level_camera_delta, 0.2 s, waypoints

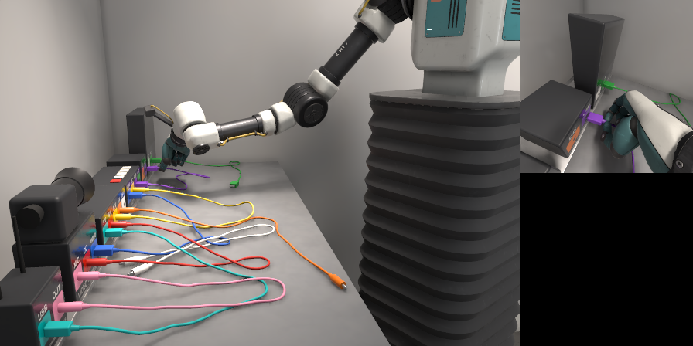R -288 315 1168, -43 90 -2, -10 -3 99, 0, tips 16 41 106, 19 54 108, 7 45 62, -10 43 56, -22 42 51. Base. Camera 1132, 0 26 96, 100 0 0

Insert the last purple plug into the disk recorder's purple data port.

R490495497500500501500t507528473i508469471m500500500r500500500l500500500 B500500500
